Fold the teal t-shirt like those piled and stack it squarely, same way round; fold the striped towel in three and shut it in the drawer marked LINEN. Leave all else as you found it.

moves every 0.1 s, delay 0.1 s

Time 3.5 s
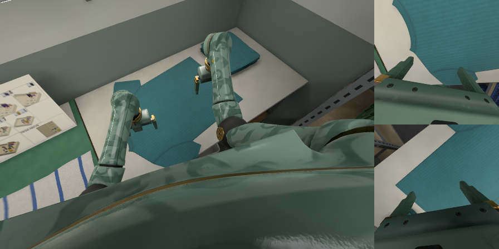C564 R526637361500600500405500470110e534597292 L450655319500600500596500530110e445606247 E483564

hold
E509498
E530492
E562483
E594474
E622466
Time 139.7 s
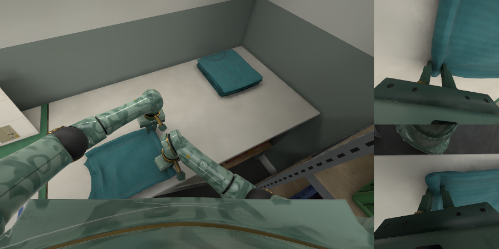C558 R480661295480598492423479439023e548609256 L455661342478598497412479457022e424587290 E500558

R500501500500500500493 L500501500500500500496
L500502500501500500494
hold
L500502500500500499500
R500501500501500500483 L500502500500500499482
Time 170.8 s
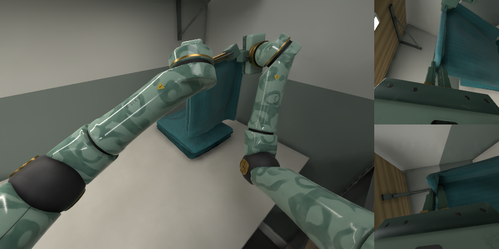C535 R547528404481518597513598484007e548578313 L507528371509518598515597481007e448552284 E482535

hold
hold
hold
hold
hold
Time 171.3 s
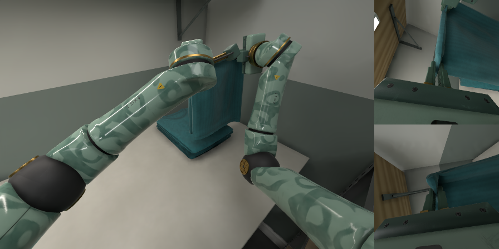C535 R547528404481518597513598484007e548578313 L508528371509518598515597481007e448552284 E482535

hold
hold
hold
hold
hold
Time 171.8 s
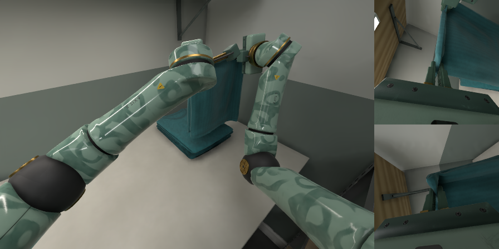C535 R547528404481518597513598484007e548578313 L508528371509518598515597481007e448552284 E482535

hold
hold
hold
hold
hold
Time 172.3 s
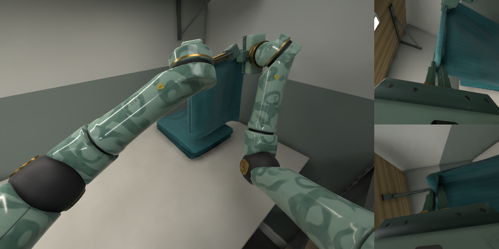C535 R547528404481518597513598484007e548578313 L508528371509518598515597481007e448552284 E482535

hold
hold
hold
hold
hold
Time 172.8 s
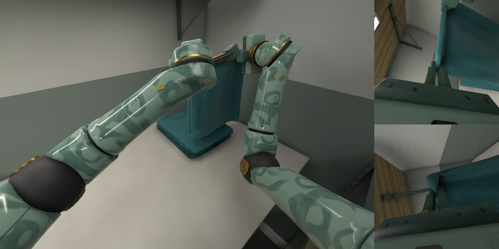C535 R547528404481518597513598484007e548578313 L508528371509518598515597481007e448552284 E482535

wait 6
R478498527 L478499527500501499500
R457498553501501500500 L458500554
R454499553 L454500554
R468498535 L467499536
R496496502e499498501 L495497503
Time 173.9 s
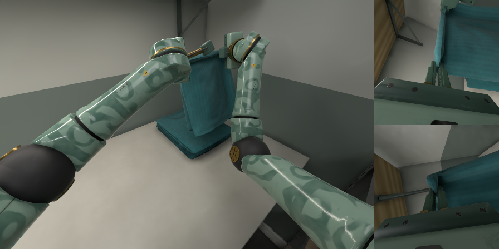C535 R532528423482518597513598484007e538563315 L493528390510518598516597480007e445544284 E482535

R522498473e511524495 L520498473
R542504450e521541490 L539503450
R546508444e526542487 L545507444
R514510482e508518493 L514509482
R477509528 L477510528
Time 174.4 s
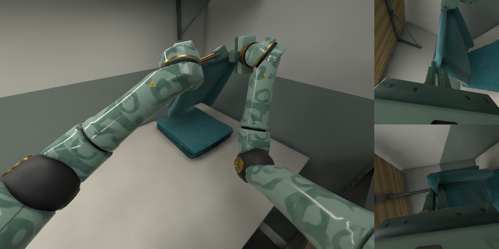C535 R546530406482517597512598486007e544578312 L507530373510517598516597481007e446553284 E482535

R458505549 L457506550
R459497548e474461508 L458498549
R464491543e479453509 L463493544
R466490537e490451509 L466492539
R479490521e497467505 L477490524
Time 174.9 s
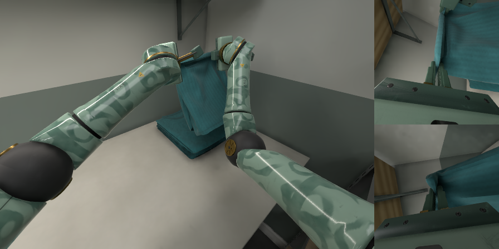C535 R526530431482518597513598484007e534556317 L487531398510518598516597481007e447541285 E482535

R493498506501500500500 L490498508
R501539499500500499500 L498539499500500500500
R502583500498500498500 L499582499498499498500
R500607503493499494500 L499606502491498493500
R503601499490499491500 L503601498487498490500
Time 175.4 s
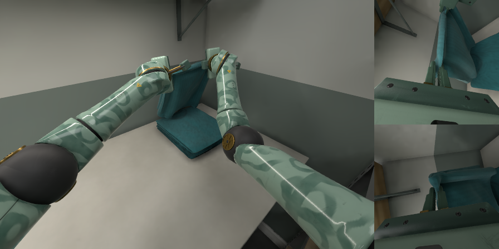C535 R522553434482521596515597482007e534568313 L483553402509521597519596478007e447555284 E482535

R512559487493499494500 L511558486491498493500e502525495
R516517479497500498500 L515517479e492517496
R510499485 L509500485
hold
L500500500
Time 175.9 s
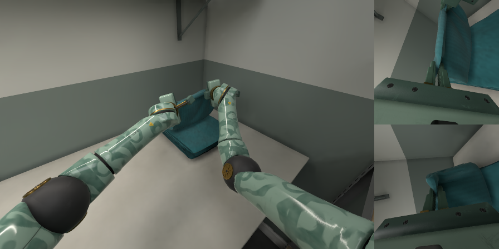C535 R527574429483530594522594474007e535579309 L488575396509530595527591468007e446564282 E482535

R501499500
hold
hold
hold
hold
hold
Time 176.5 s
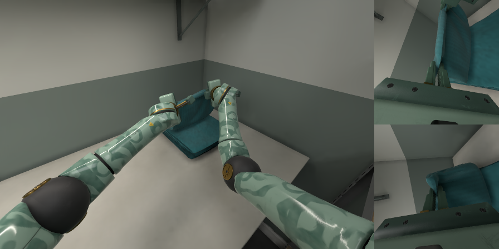C535 R527575429483531594522594473007e535579309 L488575396509531595527591468007e446564282 E482535

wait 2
R502503498 L501503497499500499500
R503508496499500499500e505508497 L503507495
R505510494 L504509493499500499500
R506511493499499499500 L505511492498500499500
R505513492499499499500 L505512492498499499500
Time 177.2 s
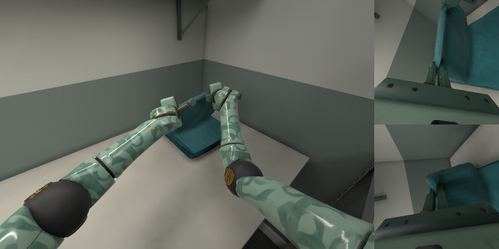C535 R528578427483532593523593472007e537582308 L489578394509532594528590466007e446566281 E482535

R506514492498500499500 L506513491498499499500
R507515491498500498500 L507514490498499498500
R508515490498500498500 L507515490498500498500
R508516490498500498500e498509492 L508515489498500498500
R508516490498499498500e495508491 L508515489497499498500
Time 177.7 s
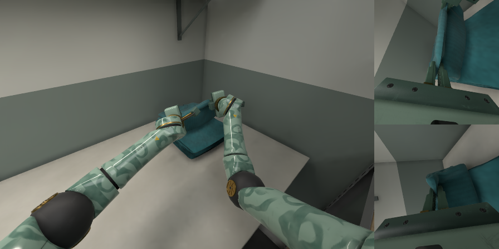C535 R532587422483536592525592469007e538588304 L493587390509536593530588463007e447571279 E482535

R509517489498499498500e496509491 L508516488497499499500
R510518488497500498500e498509491 L509517487497499498500
R510518488497500498500e499509491 L510516487496499498500
R510517488497499498500e499509492 L510516487496499498500
R510516488497499498500e500509492 L510516487496499498500
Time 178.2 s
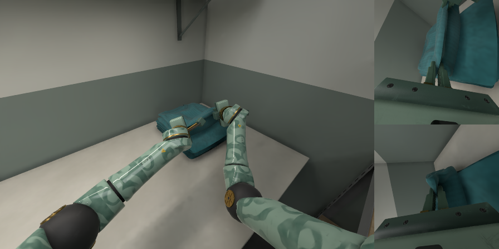C535 R538598416483541589529589465007e537594298 L498597383508542590534584458007e449578276 E482535

R510514488497500498500e501508492 L510514488497499498500
R510513488497500497500e502507493 L510513488497499498500
R509512489497499498500e502507494 L509512488497499498500
R508511490497499498500 L508510489497499498500
R508508491 L507508490497500498500
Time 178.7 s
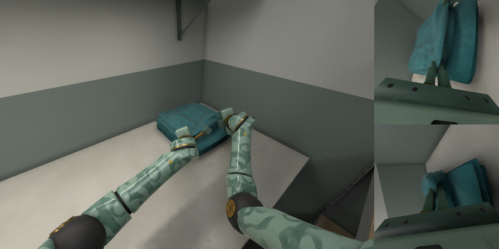C535 R542604410483546587533586461007e537598295 L503604377508546588538581454007e452582274 E482535

R507506492498500499500 L507507491497500499500
R506505493498500499500 L506506492498499499500
R506505494 L505504493498499499500
R505505494499500499500 L504504494498500499500
L503502496499500499500
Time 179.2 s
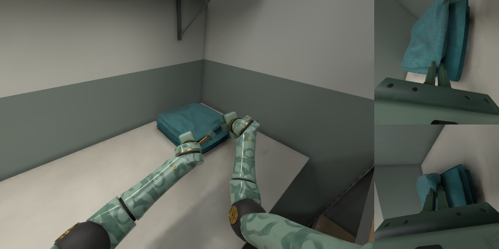C535 R546608406484549586534584458007e539601292 L506608373508550586540578452007e454585272 E482535

R501500499499500499500
hold
hold
hold
R501499498 L501500497
R502500496 L501500495
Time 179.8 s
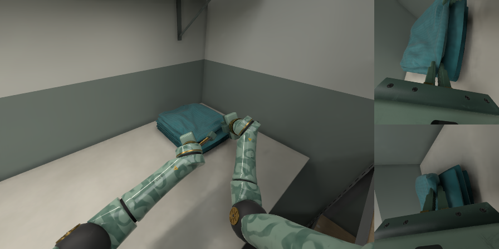C535 R546608405484550585535583458007e540602291 L507608372508550586540578451007e454585271 E482535

R502500495 L501499494
R502500494 L502499494
R503500493 L502500493
R503500493 L502500493
R503500494e497502496 L502499493
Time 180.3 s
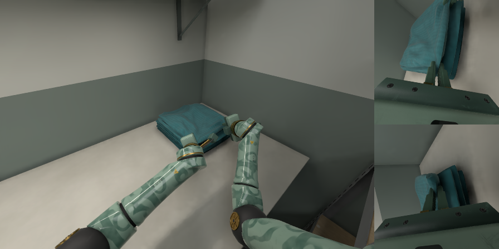C535 R548608402484550585535584458007e540603289 L508608369508550586540578451007e454587270 E482535

R503500494e496501496 L502499493
R502500495 L502500494
R502500496 L502500495499500500500
hold
hold
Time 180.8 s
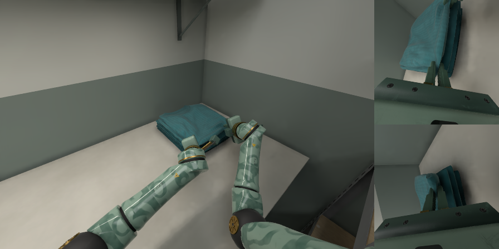C535 R549609400484550585535584458007e539604288 L509608367508550586540577451007e453589269 E482535

hold
R500499499500499499500 L501499498500499499500
R499499499e496499500 L501499497
R499500500500499500500e493497501 L501499496499498500500
R498499500500499500500e493497501 L501499496499498500500
R498499499500498499500e494497501 L502499496500498500500
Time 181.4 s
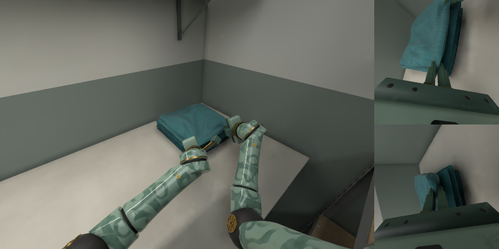C535 R548609400482550585536583458007e538604288 L509608366506550586541577452007e454589269 E482535

R498500499500498499500e495497501 L502499495500498500500
R498499500500498499500e496497501 L501500495500498499500
R499499500e496497502 L501500496500497499500
R499499500500499500500e496498501 L501499496
R499500500500499500500e497498501
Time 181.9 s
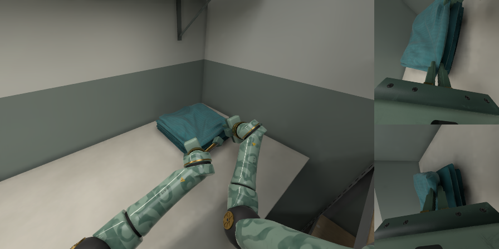C535 R547609400480550584538583460007e535602289 L510608364503550587544577454007e456590267 E482535

L500499498499499500500
hold
hold
hold
R501499498 L500500499
R503498496
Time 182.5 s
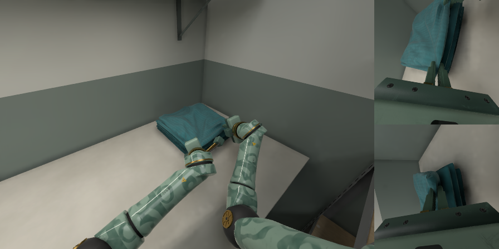C535 R547609399480550584538583460007e534602289 L510608364502550586544577454007e457590267 E482535

R504498495
R504499495500500499510 L500500499500500500510
R502500497500500499509 L500500499500500500509
hold
R500499500 L500499499500500500497
